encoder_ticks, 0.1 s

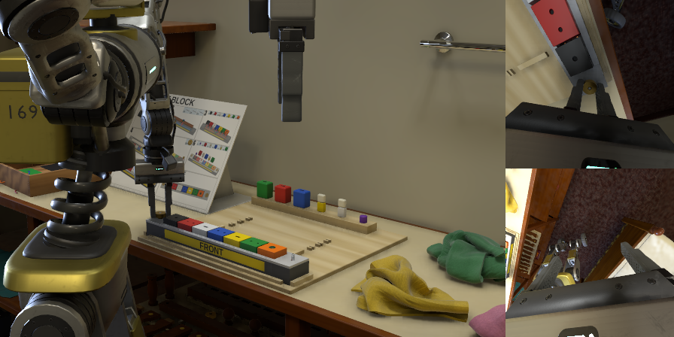R joints -3 115 32 112 -56 104 -145, 313 -345 1229, 0 0 -100, 0 -100 0, 110. L joints 9 117 -95 127 27 -12 -17, 58 463 846, 0 -1 -100, -98 -19 0, 24. Torso joints 472. Base. Camera 273 -1180 1361, 0 97 -24, 100 0 0
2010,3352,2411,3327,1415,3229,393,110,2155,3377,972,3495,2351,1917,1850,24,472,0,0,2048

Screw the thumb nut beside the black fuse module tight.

2010,3352,2411,3327,1415,3229,393,110,2158,3378,969,3495,2354,1917,1858,15,472,0,0,2048
